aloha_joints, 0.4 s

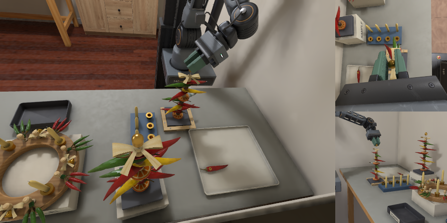R joints -6 -1 111 -48 72 -78, 445 -94 1101, 14 -69 -71, -98 -19 -1, 17. Torso joints 440. Base. Camera 854 -262 1392, -59 18 -78, 13 98 13
[-0.101, -0.011, 1.940, -0.836, 1.254, -1.361, 0.18, 0.440, 0.000, 0.000, 0.000]

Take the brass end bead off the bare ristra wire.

[-0.102, -0.016, 1.917, -0.829, 1.278, -1.375, 0.09, 0.440, 0.000, 0.000, 0.000]
